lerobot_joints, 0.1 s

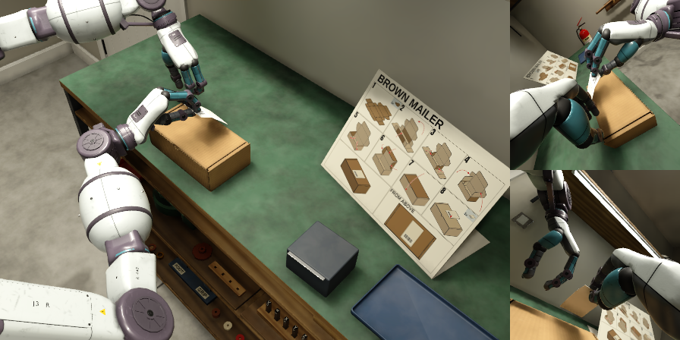R joints 64 25 -69 105 -48 -78 84, 802 -7 1024, 87 -16 -47, 46 -7 88, 0, tips 21 49 153, 29 65 155, 6 67 154. L joints 91 26 -62 58 98 -78 -66, 872 110 990, 3 -1 -100, -1 100 -1, 31, tips 21 -32 153, 30 -83 154, 6 -84 154. Torso joints 500. Base. Camera 243 -848 1866, 46 50 -73, 73 -69 -1
{"right_j1.pos": 63.6, "right_j2.pos": 25.0, "right_j3.pos": -68.7, "right_j4.pos": 104.8, "right_j5.pos": -48.5, "right_j6.pos": -78.0, "right_j7.pos": 83.5, "right_grip.pos": 0, "right_thumb_x.pos": 21.2, "right_thumb_y.pos": 49.1, "right_thumb_z.pos": 152.8, "right_index_x.pos": 29.5, "right_index_y.pos": 64.9, "right_index_z.pos": 154.7, "right_middle_x.pos": 6.3, "right_middle_y.pos": 67.2, "right_middle_z.pos": 153.5, "left_j1.pos": 90.9, "left_j2.pos": 26.2, "left_j3.pos": -62.0, "left_j4.pos": 58.1, "left_j5.pos": 98.3, "left_j6.pos": -77.7, "left_j7.pos": -65.7, "left_grip.pos": 26, "left_thumb_x.pos": 21.5, "left_thumb_y.pos": -32.5, "left_thumb_z.pos": 153.2, "left_index_x.pos": 30.0, "left_index_y.pos": -83.4, "left_index_z.pos": 154.4, "left_middle_x.pos": 5.7, "left_middle_y.pos": -83.9, "left_middle_z.pos": 154.3, "t1.pos": 500.4, "forward.pos": 0.0, "left.pos": 0.0, "turn_left.pos": 0.0}

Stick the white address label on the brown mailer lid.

{"right_j1.pos": 63.5, "right_j2.pos": 25.1, "right_j3.pos": -68.8, "right_j4.pos": 104.7, "right_j5.pos": -48.4, "right_j6.pos": -77.8, "right_j7.pos": 83.7, "right_grip.pos": 0, "right_thumb_x.pos": 22.3, "right_thumb_y.pos": 56.4, "right_thumb_z.pos": 150.7, "right_index_x.pos": 29.5, "right_index_y.pos": 59.0, "right_index_z.pos": 151.9, "right_middle_x.pos": 6.4, "right_middle_y.pos": 64.7, "right_middle_z.pos": 152.2, "left_j1.pos": 90.9, "left_j2.pos": 26.2, "left_j3.pos": -62.0, "left_j4.pos": 58.0, "left_j5.pos": 98.3, "left_j6.pos": -77.7, "left_j7.pos": -65.8, "left_grip.pos": 26, "left_thumb_x.pos": 21.7, "left_thumb_y.pos": -32.3, "left_thumb_z.pos": 153.2, "left_index_x.pos": 29.9, "left_index_y.pos": -83.4, "left_index_z.pos": 154.4, "left_middle_x.pos": 5.9, "left_middle_y.pos": -84.4, "left_middle_z.pos": 154.4, "t1.pos": 500.4, "forward.pos": 0.0, "left.pos": 0.0, "turn_left.pos": 0.0}
